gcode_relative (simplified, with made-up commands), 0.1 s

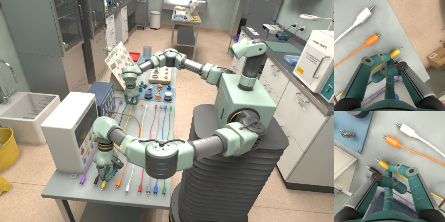R 585 -288 883, -1 -26 -97, 2 97 -26, 13, tips 0 28 103, 7 2 144, -7 2 144. L 588 294 882, 3 26 -97, 12 96 26, 13, tips 0 -29 103, 6 -2 144, -8 -2 145. Base. Camera 356 798 1614, 0 -82 -58, -100 -6 7

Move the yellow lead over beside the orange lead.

T1 G91 G1 X-3.8 Y-1.1 Z-5.0 A0.0 B-0.1 C0.5 S9.1
T2 G91 G1 X-4.4 Y-1.3 Z-5.1 A0.0 B0.0 C1.8 S0.0
